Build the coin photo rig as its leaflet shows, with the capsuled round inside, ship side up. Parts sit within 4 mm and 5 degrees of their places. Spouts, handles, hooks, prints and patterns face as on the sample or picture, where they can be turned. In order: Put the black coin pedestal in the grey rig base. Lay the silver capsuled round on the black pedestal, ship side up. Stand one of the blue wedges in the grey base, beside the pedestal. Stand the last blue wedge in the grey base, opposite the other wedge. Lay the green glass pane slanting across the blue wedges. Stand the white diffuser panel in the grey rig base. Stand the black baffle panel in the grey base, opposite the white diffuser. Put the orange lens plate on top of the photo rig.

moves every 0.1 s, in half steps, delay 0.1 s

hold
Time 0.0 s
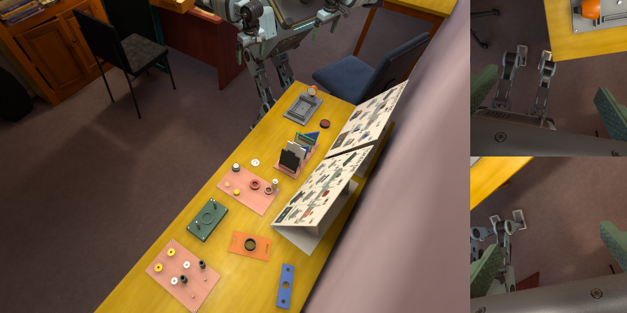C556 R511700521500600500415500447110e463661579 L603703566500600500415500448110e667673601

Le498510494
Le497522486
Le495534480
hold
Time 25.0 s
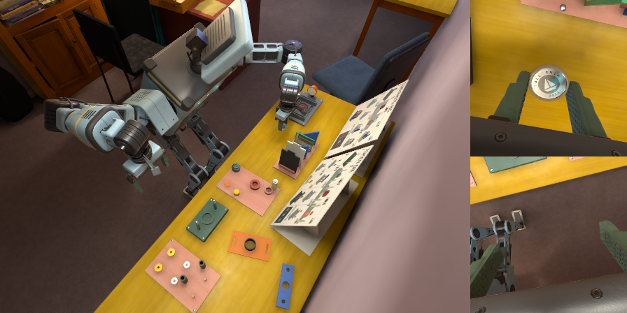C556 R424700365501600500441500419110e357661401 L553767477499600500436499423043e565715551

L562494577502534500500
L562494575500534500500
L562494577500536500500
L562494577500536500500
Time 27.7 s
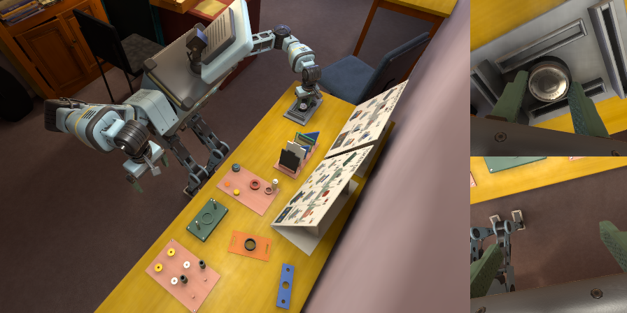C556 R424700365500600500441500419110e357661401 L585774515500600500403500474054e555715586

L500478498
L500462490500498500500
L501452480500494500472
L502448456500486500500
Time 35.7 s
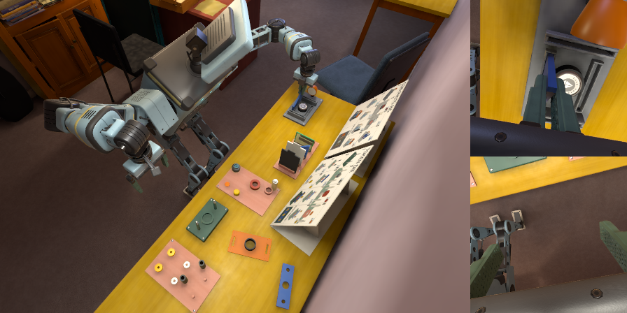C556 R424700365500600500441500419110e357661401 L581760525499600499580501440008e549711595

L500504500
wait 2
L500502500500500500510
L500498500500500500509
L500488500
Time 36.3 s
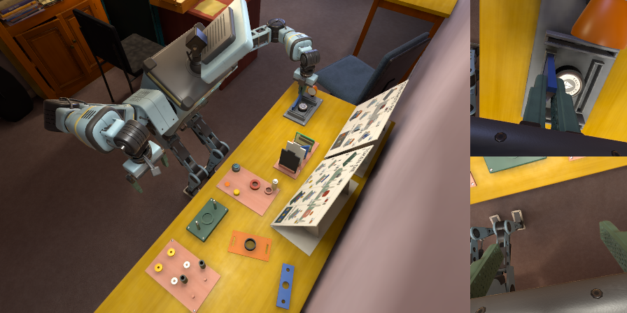C556 R424700365500600500441500419110e357661401 L581760525499600499580501440008e549711595

L500476498
L500462498
L500452498500502500500
L501448488500506500500
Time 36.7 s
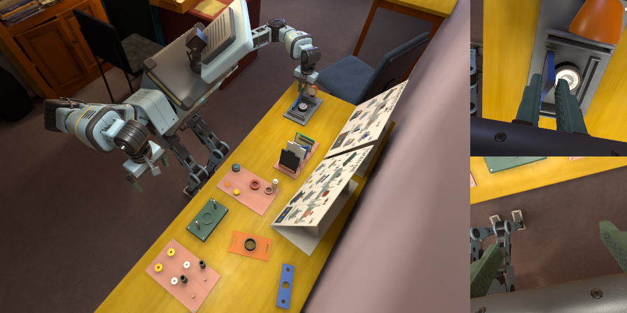C556 R424700365500600500441500419110e357661401 L581755525499600499580501440017e550710595

L497450472500514500514
L495462442500530500500e530482451
L494478414500542500500e539480432
L493492402500548500500
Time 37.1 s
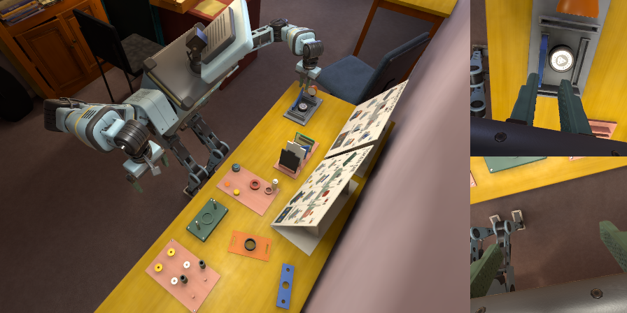C556 R424700366500600500441500419110e357661401 L581745518499600499572500431030e554707588

L491500399500550500500
L491504399500550500500
L491504399500550500500
L491504399498550500500
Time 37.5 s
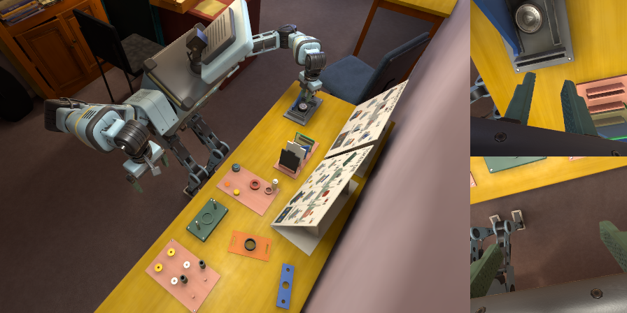C556 R424700365500600500441500419110e357661401 L579744496499600500542501409031e562705569

L491504399498550500500e512490411
L491504399500550500500
L491502399500550498500
L491506399498550498500
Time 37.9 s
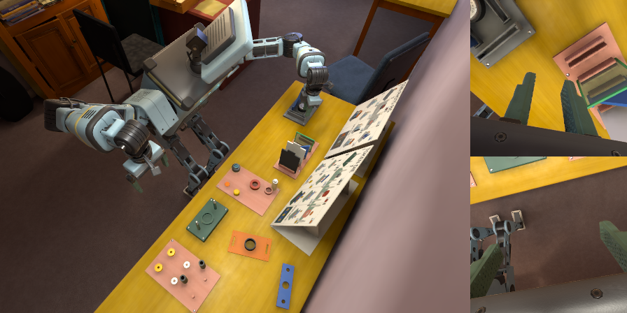C556 R424700365500600500441500419110e357661401 L577745474498600500504500400031e565704549

L491504401498550500500
L491506401500550500500
L491506405500548500500
L492510416498542500500
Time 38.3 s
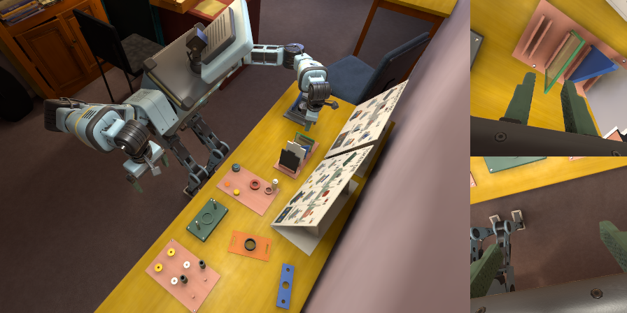C556 R424700365500600500441500419110e357661401 L575746452499600500466500406031e562704526

L493514430498534498500
L496518454498524498500
L497516476500514500500
L500510490
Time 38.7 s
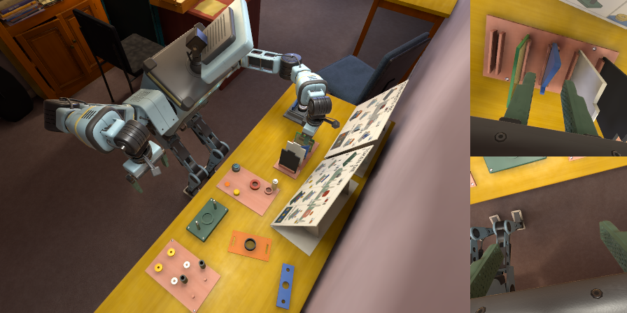C556 R424700365500600500441500419110e357661401 L573749436499600500443500418031e557705511

hold
hold
hold
L500504502498500500486e504492506
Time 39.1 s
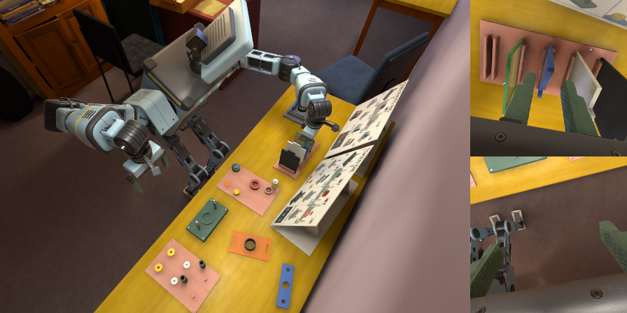C556 R424700365500600500441500419110e357661401 L573750435499600500441500419031e556706509

L500508500e504496506
L500508500
L500510500
L500510500
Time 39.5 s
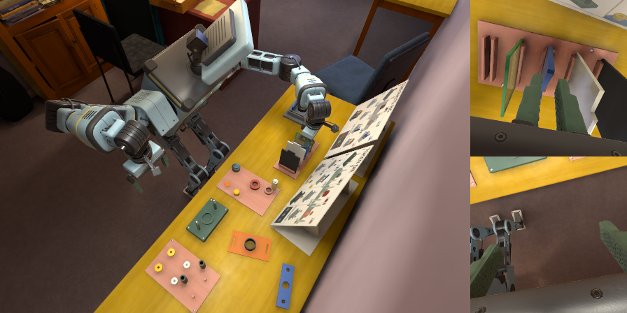C556 R424700365500600500441500419110e358662401 L573752435499600499441499419017e557705510

L500512502
L500512502
L500512500
L500512500
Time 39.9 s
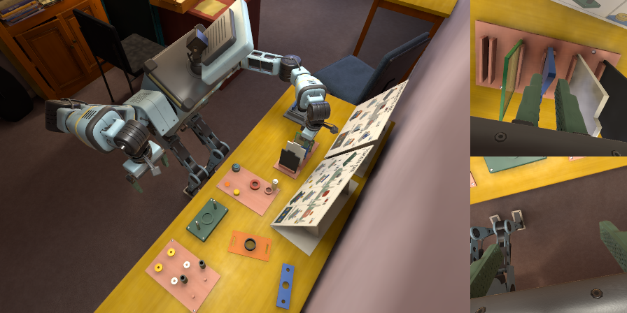C556 R424700365500600500441500419110e358662401 L573755435499600499441499419017e557707511

L500510500
L500512500
L500512500
L500512500
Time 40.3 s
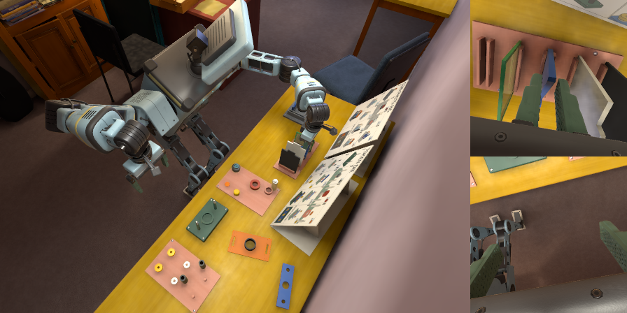C556 R424700365500600500441500419110e358662401 L573757435499600499441499419017e557708511

L500510500
L500510500
L500512500
L500512500
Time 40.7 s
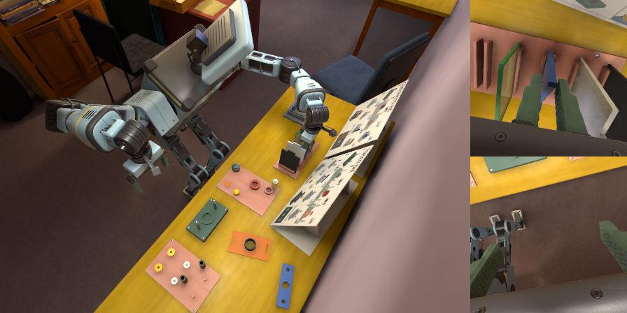C556 R424700365500600500441500419110e358662401 L573759435499600499441499419017e557709511

L500510500
L500506500
hold
hold
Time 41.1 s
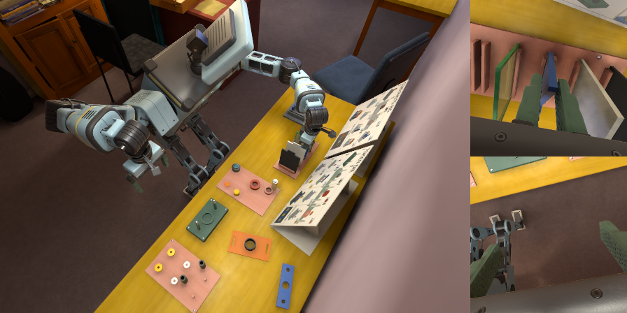C556 R424700365500600500441500419110e358662401 L573761435499600499441499419017e557711511

L500500500500500500484
hold
L500490500
L500476500
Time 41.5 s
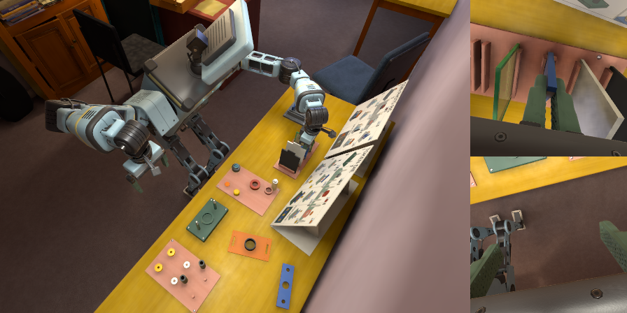C556 R424700365500600500441500419110e358662401 L573761435499600499441499419008e557711511

L500460498
L500446500
L500430500
L502418504500498500500
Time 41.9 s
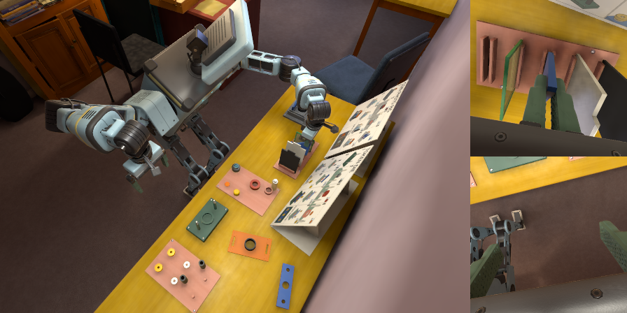C556 R424700365500600500441500419110e358662401 L573751435499600499441499419008e557707510

L505412518500490500500
L510416537500480500500e505456524
L517438559500466500500e516464549
L522464579500456500500e524480575
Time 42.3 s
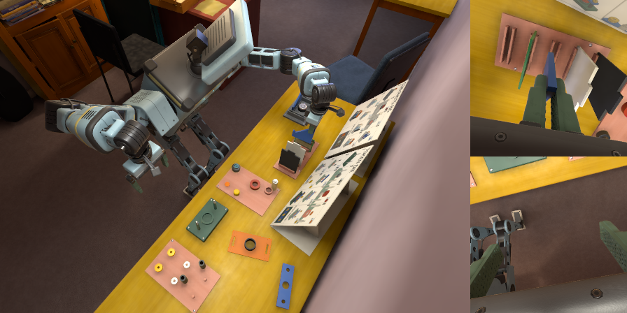C556 R424700365500600500441500419110e358662401 L575733440500600499450499413008e557698513

L526492589500450502500
L528510591502448502500
L528522591502448500500
L526526591500448500500
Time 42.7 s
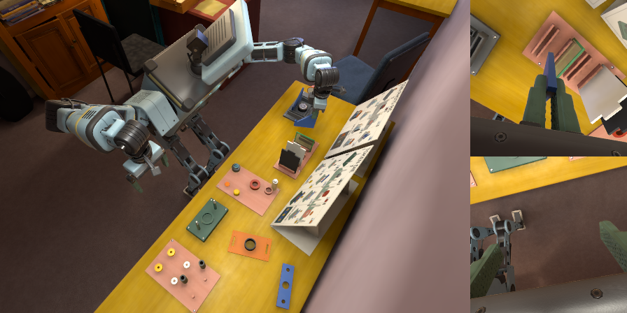C556 R424700366500600500441500419110e358662401 L581733460499600499486499401008e562697530

L526526591500448500500
L526526591502448502500e502514586
L526524589502448502500e498512580
L526524589500448500500e492514584
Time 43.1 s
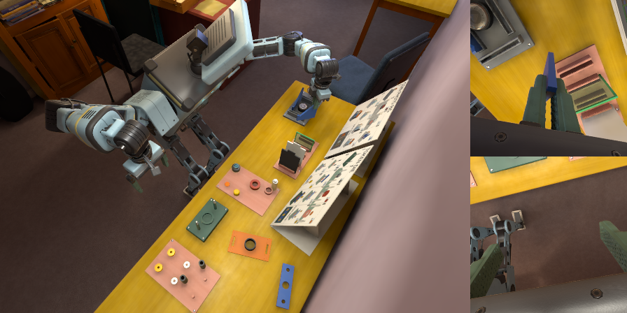C556 R424700365501600500441500419110e358662401 L586738480499600499526500404008e564701550

L526526591500448500500e490516582
L528526589500450500500e486514575
L526528585502452500500
L522532579502454500500
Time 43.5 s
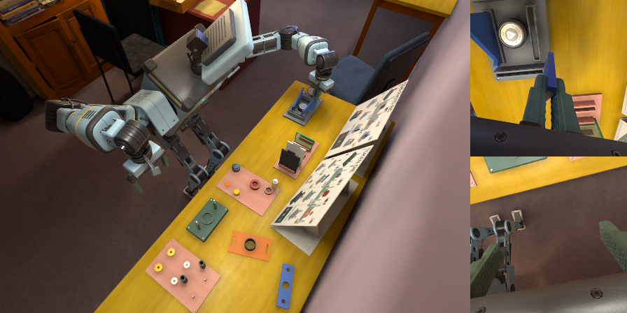C556 R424700366500600500441500419110e358662401 L592744500500600499561499421008e562705568

L519538565500462500500
L514542549500472500500
L509536528500484500500
L504526510
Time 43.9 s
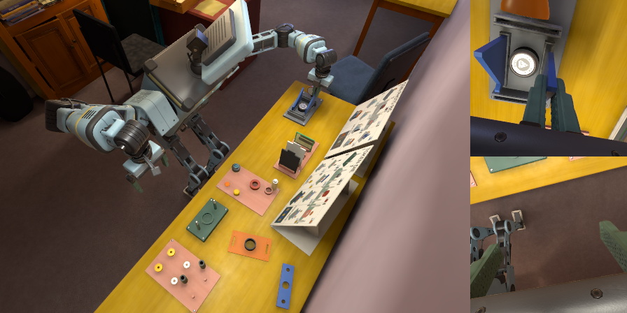C556 R424700366500600500441500419110e358662401 L596753513500600500580500440008e558709579

L500512502
hold
hold
L500500500
L500504500500498502500
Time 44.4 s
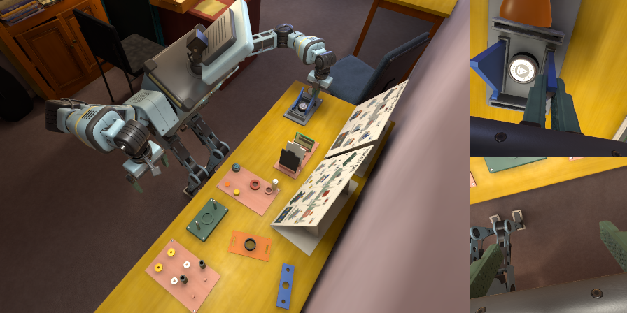C556 R424700365500600500441500419110e358662401 L596755514500600499580500440008e558710581

L500508500
L498510500
L498510500
L500510500
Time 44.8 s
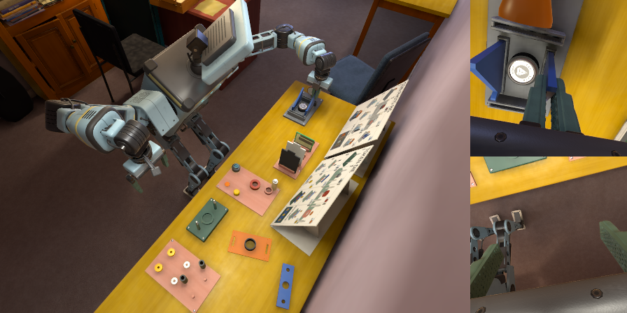C556 R424700365500600500441500419110e358662401 L596757514499600499581501441008e558711581

L500510500
L500510500
L500508500
L500506500
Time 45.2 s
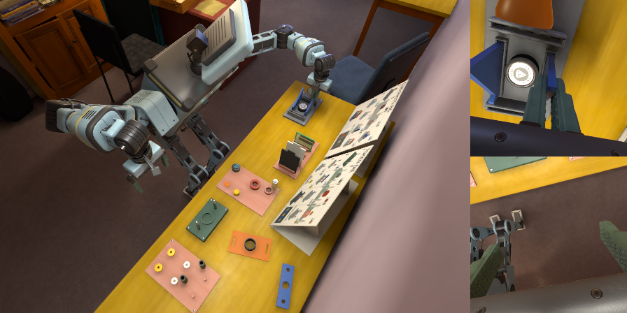C556 R424700365500600500441500419110e358662401 L596759514499600499581501441008e558711581

L500506500
hold
hold
L500502500500500500510
L500500500500500500508
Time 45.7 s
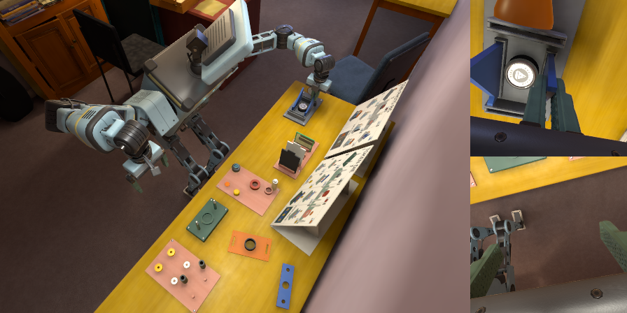C556 R424700365500600500441500419110e358662401 L596760514499600499581500441008e558712581

L500490500
L500476500
L500462498
L500454498500502500500e502480494
